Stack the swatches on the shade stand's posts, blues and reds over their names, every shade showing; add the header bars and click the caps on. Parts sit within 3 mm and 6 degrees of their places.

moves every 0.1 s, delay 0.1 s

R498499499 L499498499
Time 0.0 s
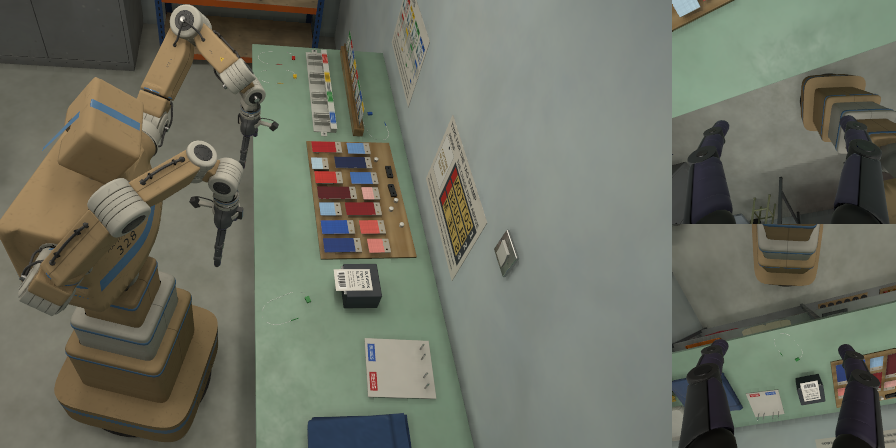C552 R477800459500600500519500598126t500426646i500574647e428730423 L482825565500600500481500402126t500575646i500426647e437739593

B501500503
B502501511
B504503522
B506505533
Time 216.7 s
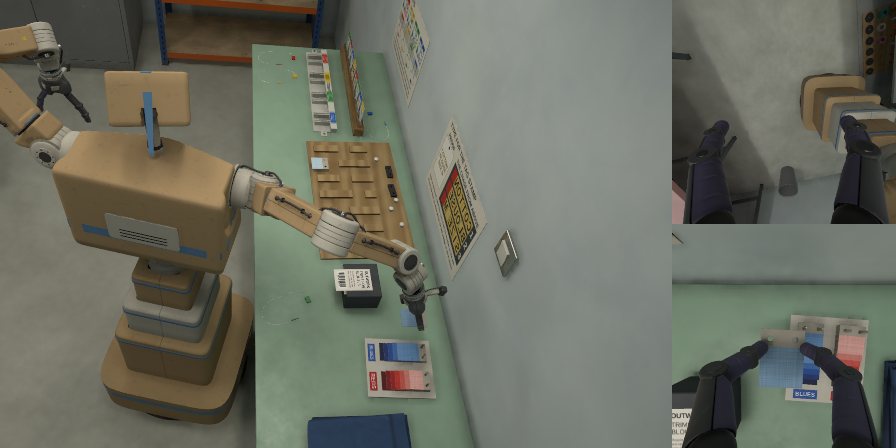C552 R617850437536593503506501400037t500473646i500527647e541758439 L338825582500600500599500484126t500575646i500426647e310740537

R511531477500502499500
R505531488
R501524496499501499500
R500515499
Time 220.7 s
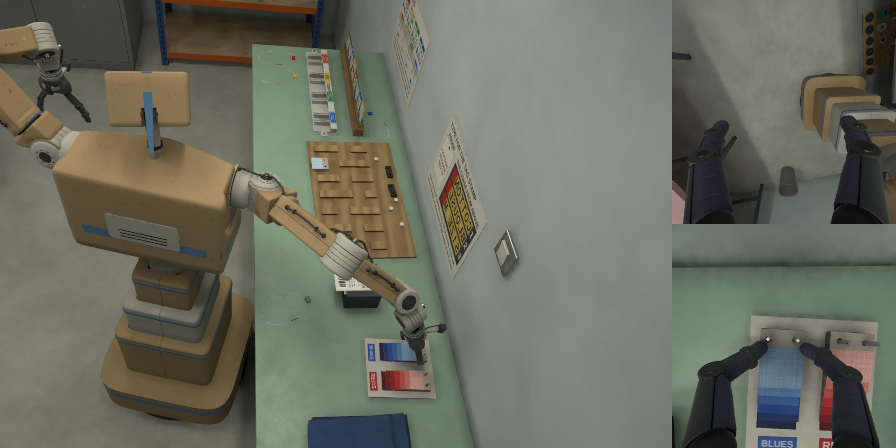C552 R621874425536593501504500400037t500472646i500526647e549778438 L338825582500600500599500484126t500575646i500426647e310740537

Ri500505500
Rt500499500i500502500
R500498500
R500491500
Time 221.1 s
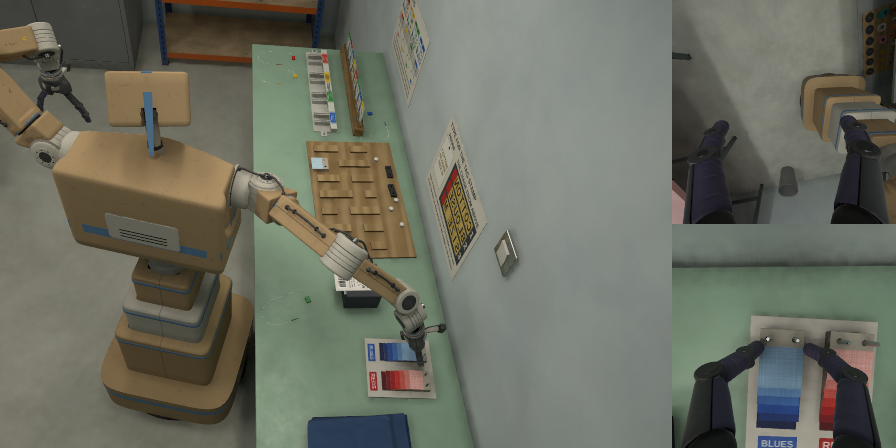C552 R621874425536593501504500400046t500469646i500531646e549778438 L338825582500600500599500484126t500575646i500426647e310740537

R499483500
R501478508e496486500
R505476520500500499500
R508481534
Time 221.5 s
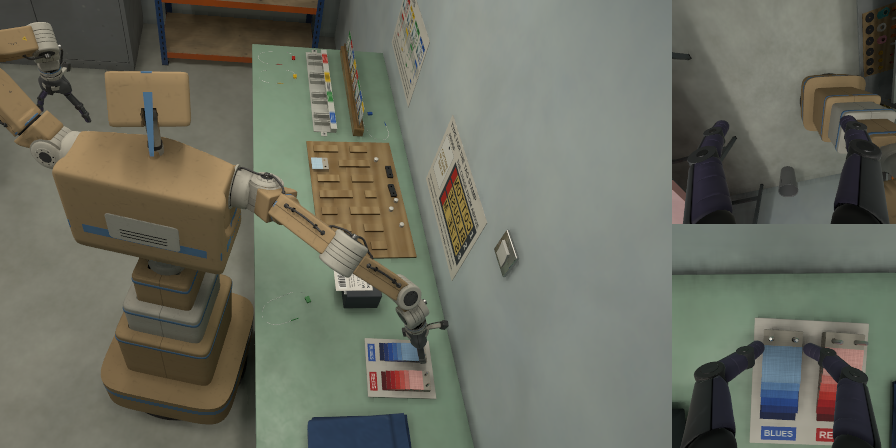C552 R622868426536593501504500400045t500469646i500531646e548774438 L338825582500600500599500484126t500575646i500426647e310740537

R508489546500499499500
R506496552
R505498554501499499500
R504498554e510501514
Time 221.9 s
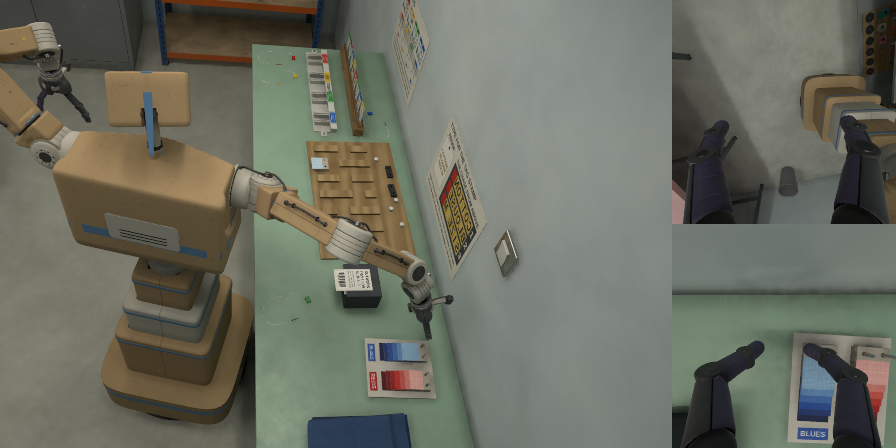C552 R626863444537593501504499400045t500469646i500531646e551769443 L338825583500600500599500484126t500575646i500426647e310740537

R503498553501499498500
R501499553
R499499553
R497499554500499499500
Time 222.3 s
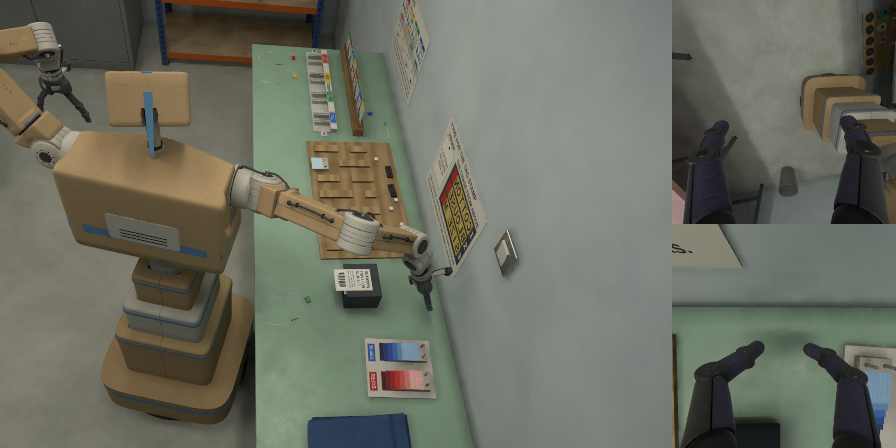C552 R629863468539592502505500400045t500469646i500531646e557769450 L338825583500600500599500484126t500575646i500426647e310740537

R495499554500499498500e512509520
R492498554e512513520
R489498553
R487499552500499498500
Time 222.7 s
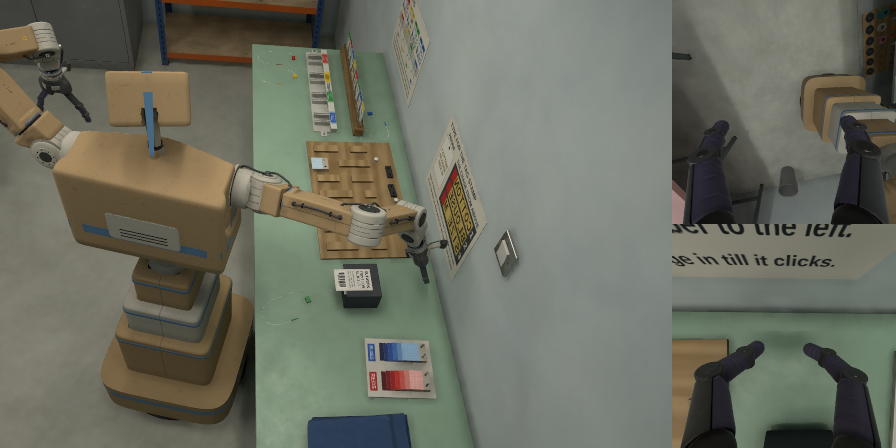C552 R628863492541591502506500400045t500469646i500531646e563773459 L338825583500600500599500484126t500575646i500426647e310740537

R484499551
R482498550
R479499550501499499500
R476499548501499498500
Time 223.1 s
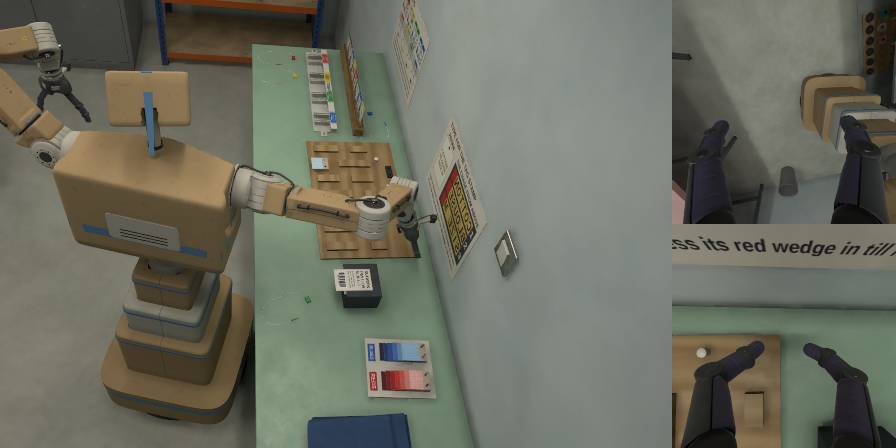C552 R623863515542591503507500400045t500469646i500531646e568779471 L338825583500600500599500484126t500575646i500426647e310740537

R474498547
R472498547500500499500
R470499545
R473500536500499499500e499515536
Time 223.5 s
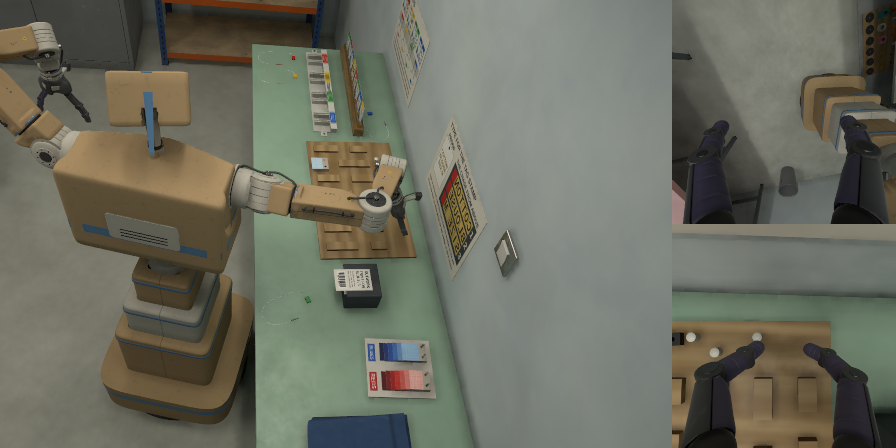C552 R614863536544590504508501400045t500469646i500531646e571788484 L338825583500600500599500484126t500575646i500426647e310740537

R479499526e498499528 Le500500501
R483498519500500499500e498493524
R485497517500500499500e497494523
R481498522e495493528
